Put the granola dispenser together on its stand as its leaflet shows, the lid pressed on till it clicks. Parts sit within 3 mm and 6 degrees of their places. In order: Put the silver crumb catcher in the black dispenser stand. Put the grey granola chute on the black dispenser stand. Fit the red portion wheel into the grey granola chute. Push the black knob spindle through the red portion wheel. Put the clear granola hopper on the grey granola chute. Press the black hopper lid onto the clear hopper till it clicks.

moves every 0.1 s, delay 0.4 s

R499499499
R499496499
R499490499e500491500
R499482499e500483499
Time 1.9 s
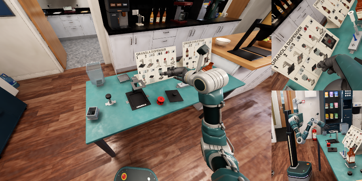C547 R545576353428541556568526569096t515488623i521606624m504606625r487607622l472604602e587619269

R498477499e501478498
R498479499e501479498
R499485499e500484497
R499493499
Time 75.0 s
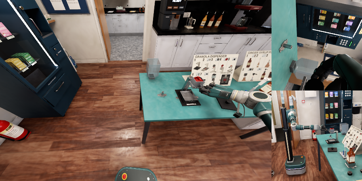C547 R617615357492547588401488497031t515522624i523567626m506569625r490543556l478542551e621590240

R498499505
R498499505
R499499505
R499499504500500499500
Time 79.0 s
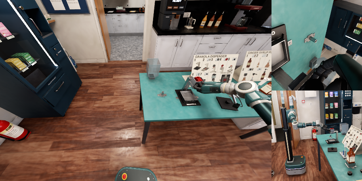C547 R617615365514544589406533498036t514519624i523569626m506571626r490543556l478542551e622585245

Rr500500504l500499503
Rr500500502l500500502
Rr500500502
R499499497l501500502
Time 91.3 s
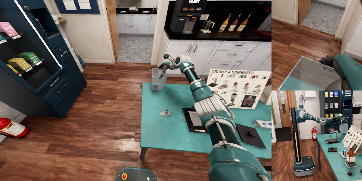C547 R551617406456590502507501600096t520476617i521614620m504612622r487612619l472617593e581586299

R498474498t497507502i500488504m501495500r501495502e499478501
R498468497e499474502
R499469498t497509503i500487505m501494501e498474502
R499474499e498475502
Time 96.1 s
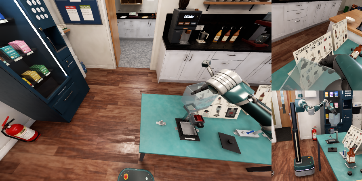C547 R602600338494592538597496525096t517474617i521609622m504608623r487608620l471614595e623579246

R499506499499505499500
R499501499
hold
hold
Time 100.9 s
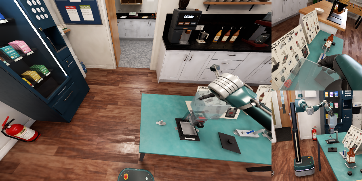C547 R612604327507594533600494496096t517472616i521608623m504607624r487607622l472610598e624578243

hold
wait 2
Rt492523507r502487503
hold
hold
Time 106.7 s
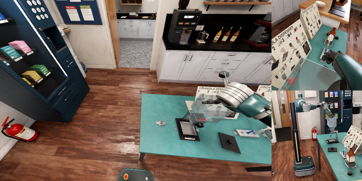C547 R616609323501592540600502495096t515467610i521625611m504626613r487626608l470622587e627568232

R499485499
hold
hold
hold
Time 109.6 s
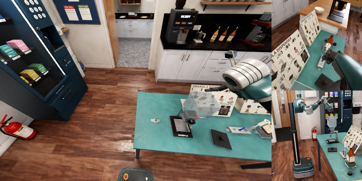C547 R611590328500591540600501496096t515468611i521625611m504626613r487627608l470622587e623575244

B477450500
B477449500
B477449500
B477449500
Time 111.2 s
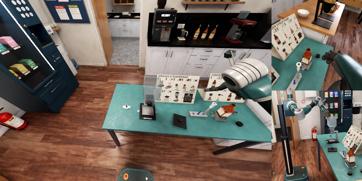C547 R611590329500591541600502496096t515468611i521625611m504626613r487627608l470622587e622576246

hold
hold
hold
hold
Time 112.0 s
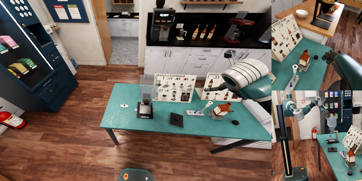C547 R611589328500591540600501496096t515468611i521625611m504626613r487626608l470622587e625576244

Rt501515510i502486510m502485510r501423484l505441515
Rt501515508i501486508m502484510r502429459l508423487
Rt501510505r505461454l507440458
Rr502490473l506474460
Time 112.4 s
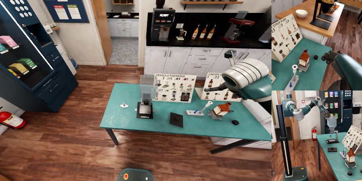C547 R611590328500591541600502496096t515470613i522623614m504624614r487621611l471621589e624576244

Rt499502501m500498501l501496482
Rr500500496l501500498
R497507500t498506501i500490501m500494500l501501497
R494520503t499511501i500484501m500488500
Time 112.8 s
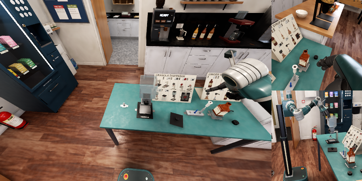C547 R611590328500591541600502496096t517486622i523607624m506608625r490541572l478539571e624576244

R492535505500499499500t499512501i501485501m500488500
R491548507t500512500i501487500m500488500l500500499
R491555507500499500500t500510500i500487500m500488500
R491557507501499500500t500511500i500494500m500488500
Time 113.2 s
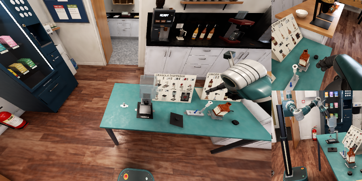C547 R611592329500591541600501496096t515491624i523600625m506603625r490540566l479539561e624576244

R491557506t500506500i500495500m500489500
R490557506501499499500t500505500i500497500m500495500e494519499
R491557507500498499500t500504500m500497500
R491556507t500504500
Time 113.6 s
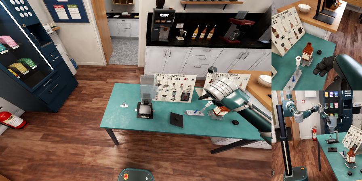C547 R608611332500591540600501497064t515506624i524582625m506587625r490540566l479539560e623582243

R491557507501499500500i500498500m500498500
R491556507501499500500t501511499i500494500m500493499r500500498l500500498
R491557506t500502500i500499500m500499500r501500500l501500500
R491556506501499499500t500499500i500502500m500501500r500500501e483524506
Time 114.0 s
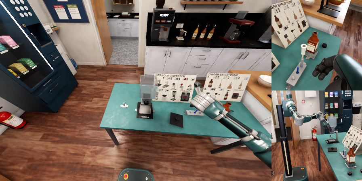C547 R604635335500591541600500499051t515512624i524578625m506579625r490540566l479539560e620591243

R491557506501499499500l500500501e482523507
R491556507m500502500e480524508
R492551506500499500500
R493539504
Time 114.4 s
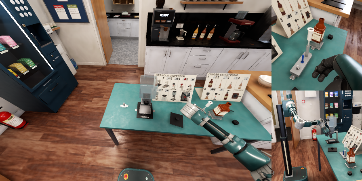C547 R601659338499591541600501501042t515519624i524575625m506576625r490540565l479539559e614602245

R496524502
hold
R499501500
hold
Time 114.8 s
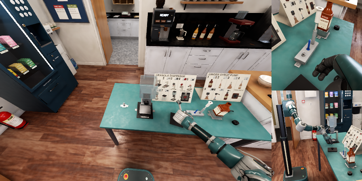C547 R598681341499591542600500502048t515515624i524578625m506578625r490540566l478539560e606612248

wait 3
R499498499
hold
R500499499
hold
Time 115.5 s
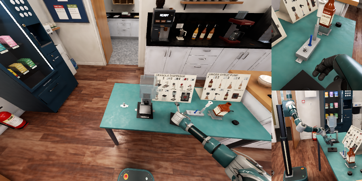C547 R597686342499591542600500502048t515515624i524578625m506579625r490540566l478539560e603616249

hold
R499504501501499500500
R499510503
R500517505501500500500
R500519506
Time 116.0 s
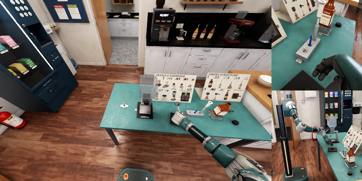C547 R597685342499591542600500502048t515515624i524578625m506579625r490540566l478539560e603615249

R499518505501500500500
R499515503
R499513501
R499512501
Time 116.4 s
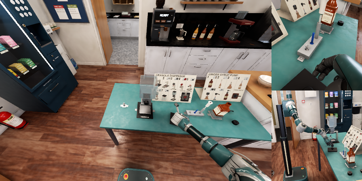C547 R598691344499590543600500503048t515515624i524578625m506579625r490540566l478539560e601617250

R499510500e496501505
R499507500
hold
hold
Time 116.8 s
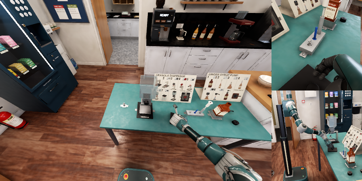C547 R598697345498590544600501503048t515515624i524578625m506579625r490540566l478539560e597620251

hold
hold
Rt500503500i500497500m500498500
Rt500506500i500495500m500495500
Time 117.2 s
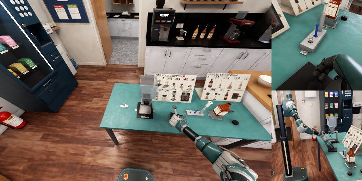C547 R598700346498590544600500503048t515515624i524578625m506579625r490540566l478539560e596621253

hold
Rt500504500i500495500m500495500
Rt500504500i500496500m500495500
Ri500496500m500495500
Rt500504500i500496500m500495500
Rt500504500i500496500m500495500
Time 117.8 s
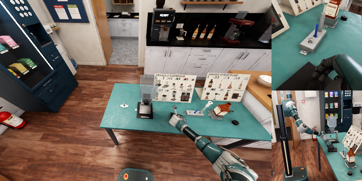C547 R598700345498590544600500503038t515520624i524573625m506574625r490540566l478539560e596621253

Rt500504500i500496500m500495500
Rt500499500i500496500m501500500
Rt500501500i499500500m500499500
Rt501513497i499496499m500494498r500500498l501500499
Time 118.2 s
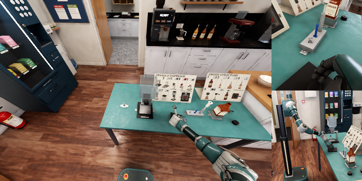C547 R598700345498590544600500503029t515524624i524568625m506568625r490540566l478539560e596621253

Rt502525493i499491497m499489496r500500497l501500497
Ri499490497
Ri499489497m499488496r500500497l501500497
Rr500500497l501500497
hold
Rr500500497l500500498
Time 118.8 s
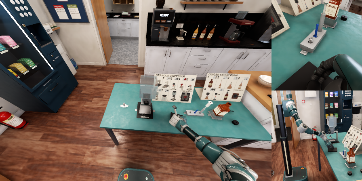C547 R598700345498590544600500503025t515526624i523566625m506566625r490540565l479539559e596621253

hold
R499498499r500501497l500500498
R499491499
R499482499
R498468500500497500500r500501498l500501499
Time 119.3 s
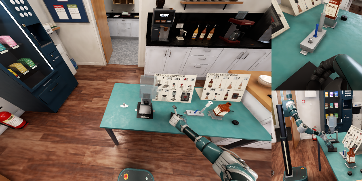C547 R598700345498590544600500503024t515527624i524565625m505565625r490540560l479540554e596621253

R497456500500493500500t502524492m500489495l500501499
R494448501500489500500t502527491i498487496m500488495l500501499e527475492
R493445502500487500500t502529489i498486495m500486494r499501499l500501499e528471493
R492444502499486500500t503530489i498485495e526470494
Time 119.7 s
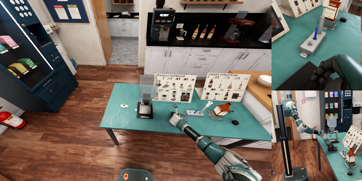C547 R598695345498590544600501503024t515526624i524565625m505565625r490541558l479540553e597620252

R492443502499486501500r499502499l500501499e524470493
R492443502500485501500i497485495m500486494e522469494
R492443502500485500500e520469494
R492443502500486500500e517469495
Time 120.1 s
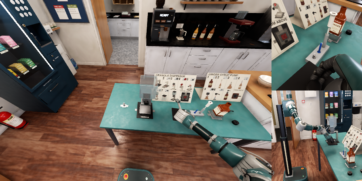C547 R595674346492590543598500518022t514527624i524565625m505564625r490542556l478541551e607611249

R492443502500486500500
R492444502499485500500
R491444502499485501500
R491443502500486501500
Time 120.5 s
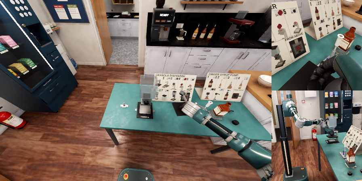C547 R592651347483590539592501538022t514527624i524565625m505564625r489543555l478542551e616598246

R490443503500485500500
R487445505500484500500
R483446507500484500500
R478450510499483500500e498491518
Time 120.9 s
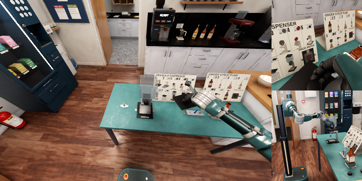C547 R589629348475591534583502556022t514527624i524565625m505564625r489543555l478542551e621587245

R473454514499481500500
R465463519499481501500
R459471522500481501500
R454480525500481500500
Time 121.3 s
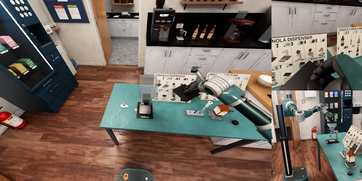C547 R583607350469591527568502573022t514527624i524565625m505564625r489543555l478542551e623580247

R452487525500481500500
R451492523500481500500t505530489i497484495m500487494
R452494520500481500500
R454496516500482500500
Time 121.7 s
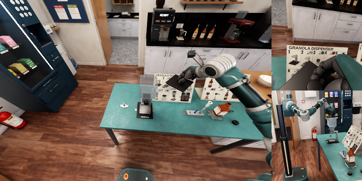C547 R569593358462591516546503589022t514527624i524565625m505564625r489543555l478542551e618581261

R456498513500482500500
R457500509500481500500
R459502507500481500500e479499521
R463505505500481500500
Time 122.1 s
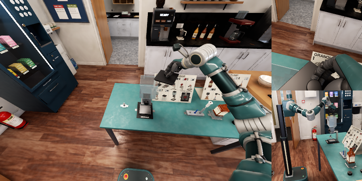C547 R549590367459591504520504598022t515527624i523565625m505564625r489543555l478542551e608582277

R470508504500482500500
R481511502500485501500
R491511500500489501500
R498507499500494500500
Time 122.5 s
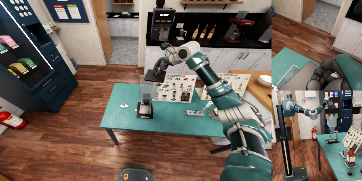C548 R533590370460591493493505600022t515527624i523565625m505564625r489543555l478542551e598583288

hold
hold
hold
hold
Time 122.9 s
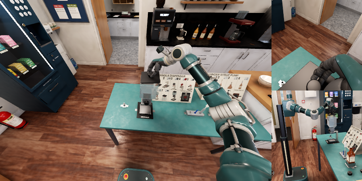C548 R526595371461591484473505596022t515527624i523565625m505564625r489543555l478542551e593584292

hold
R498500498
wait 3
R500501499494500504500
R501502499490500508500
